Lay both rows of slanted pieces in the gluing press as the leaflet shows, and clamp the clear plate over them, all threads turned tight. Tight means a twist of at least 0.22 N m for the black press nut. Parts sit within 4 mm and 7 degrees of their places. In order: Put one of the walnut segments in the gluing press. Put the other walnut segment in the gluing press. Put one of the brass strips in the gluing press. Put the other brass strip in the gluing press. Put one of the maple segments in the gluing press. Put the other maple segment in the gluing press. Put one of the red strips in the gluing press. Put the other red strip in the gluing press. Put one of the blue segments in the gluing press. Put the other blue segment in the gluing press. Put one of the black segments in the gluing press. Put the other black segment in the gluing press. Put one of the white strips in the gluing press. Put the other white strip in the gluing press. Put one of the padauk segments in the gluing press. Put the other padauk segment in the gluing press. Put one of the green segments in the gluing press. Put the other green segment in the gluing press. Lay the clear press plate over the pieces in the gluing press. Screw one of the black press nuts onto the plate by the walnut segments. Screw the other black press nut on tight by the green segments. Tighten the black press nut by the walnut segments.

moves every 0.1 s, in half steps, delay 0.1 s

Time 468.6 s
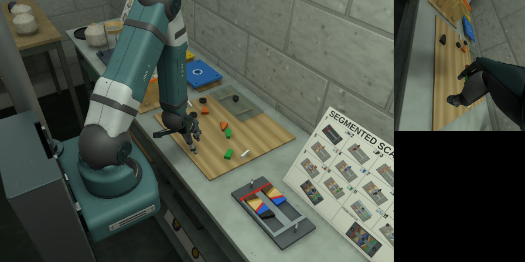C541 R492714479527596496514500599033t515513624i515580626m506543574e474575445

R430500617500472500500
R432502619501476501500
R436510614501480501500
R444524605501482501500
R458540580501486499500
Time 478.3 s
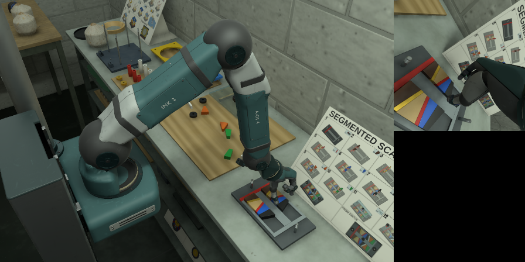C541 R562720423512597479583502556032t515514624i515580626m506544574e510582408

R430480593504482504500
R434494607506480505500
R440500615507478504500
R453502622507480504500
R463502628506480505500
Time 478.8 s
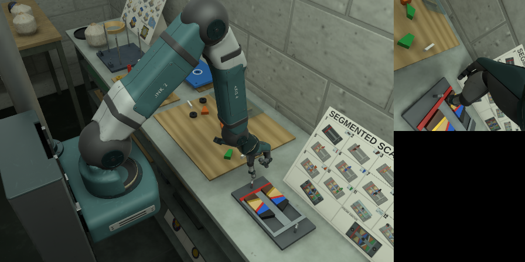C541 R545714447513598485572501569032t515514624i515580626m506544574e500577421

R473510626506482505500
R484524617506486505500
R492540592504490504500
R496552555
R497546527
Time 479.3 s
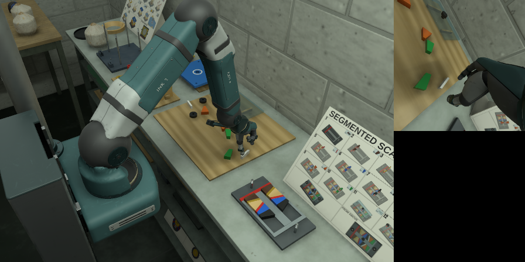C541 R540719477510599491561501579032t515514624i515580626m506544574e496584436

R496522510503500500500
hold
R499500501
hold
hold
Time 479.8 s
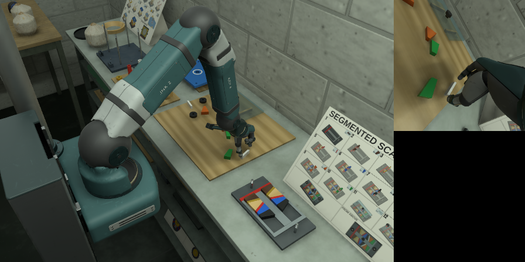C541 R539725481510599492561500579032t515514624i515580626m506544574e498589440

hold
hold
R501508499
R503516497
R501520499
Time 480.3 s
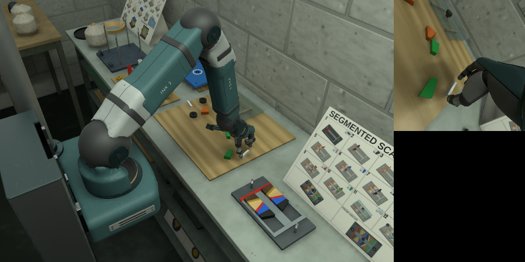C541 R539726481510599492561500579032t515514624i515580626m506544574e498590440

R499518499
R499510499
R501504499
hold
R500500500
Rt500505500i500495500
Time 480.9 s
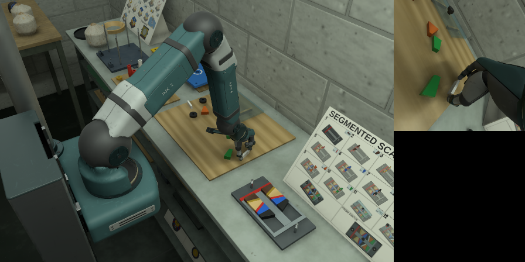C541 R540729480510599492561500579032t515514624i515580626m506544574e500593441

hold
Rt500505500i500494500
Rt500504500i500494499
Rt500501500i501497499
Rt500504500i501494499m500500498
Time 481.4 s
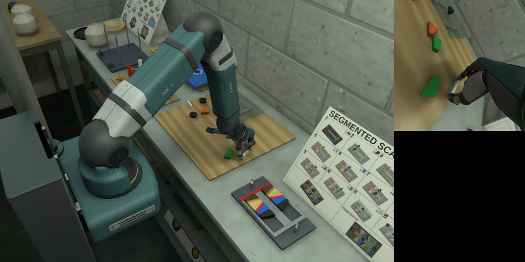C541 R539729480510599492561500579026t515518624i515574625m506544574e500593441

Rt500508499i501492499m500500497
hold
Rt500509499m500500497
Ri501492499m500500497
Rm500500497
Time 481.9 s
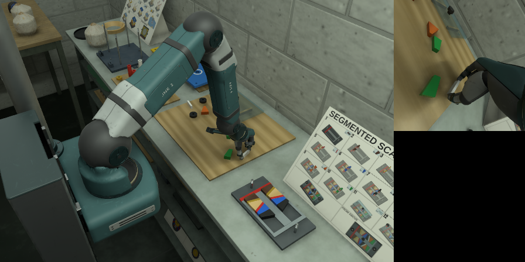C541 R539729480510599492561500579025t515519624i515573625m506544571e500593441

Rm500500497
R500496500
R500472500t501508499m500500497
R498444493
R494428465499504501500m500500497
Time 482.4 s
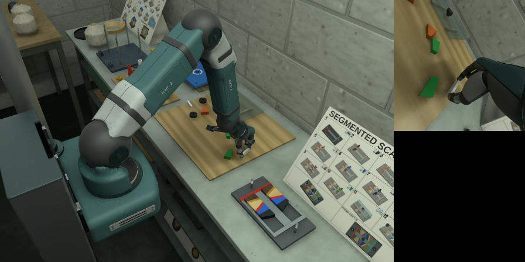C541 R539725480510599492561500579024t515519625i515573625m506544566e499591440

R489430434497510503500
R490452403497516506500
R493480381497522506500m500501498
R501496370497528506500
R509500366496530507500
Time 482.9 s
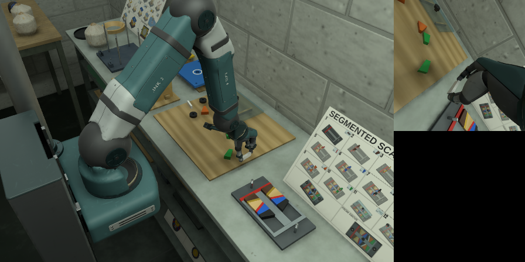C541 R537713458506599489571503570025t516519625i515573625m506545563e495575427

R519500367496534507500
R529500368497536506500
R542500369497538506500
R550504373497536506500
R551518382497534506500
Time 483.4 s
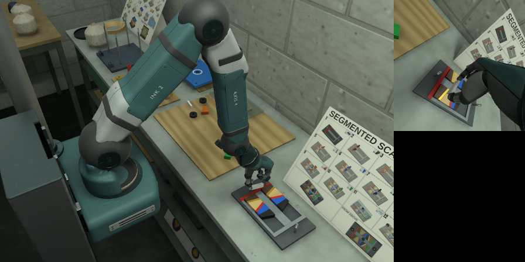C541 R543713424496599488590509543025t516519625i515573625m506545562e500572410

R548536398499528504500
R532552434499516501500
R515558468499508501500
R505538488
hold
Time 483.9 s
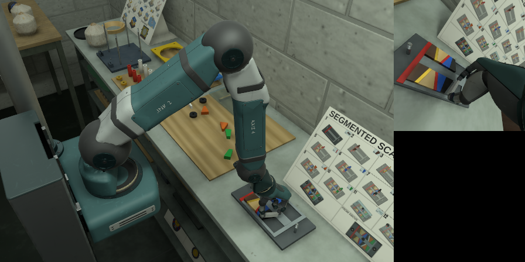C541 R551724407490599488595513527025t516519625i515573625m506545562e511581399

R498502496
R500500497
hold
hold
hold
R500504503497494497500
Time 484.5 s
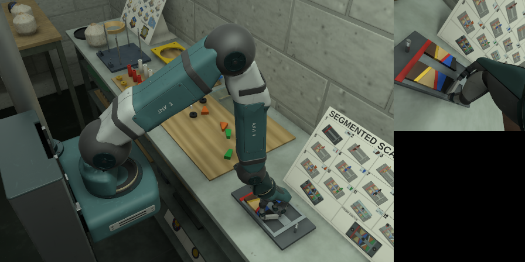C541 R551724407490599488595513527025t516519625i515573625m506545562e512582399

R500508506494488497500
R500510506
R500510503
R501508501
hold
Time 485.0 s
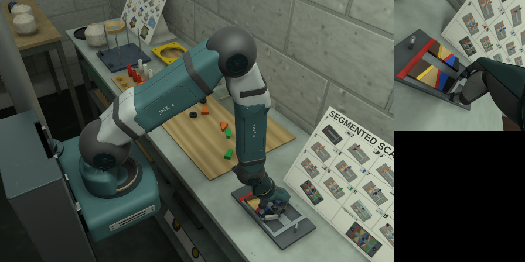C541 R551726408492599485594512532025t516519625i515573625m506545562e513584400

R501500501501500493500
R499502501501498487500
R496504502502498486500
R494504500502500486500
R496502502504500490500
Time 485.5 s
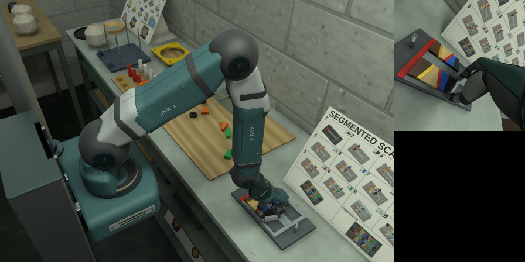C541 R551727408499599486594505533025t516518625i515573625m506545562e515586400

R496502502501500496500
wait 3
Rt500505499i500497499
Rt500499500i500499500
Rt500498500i500502500
Rt500496500i500504500
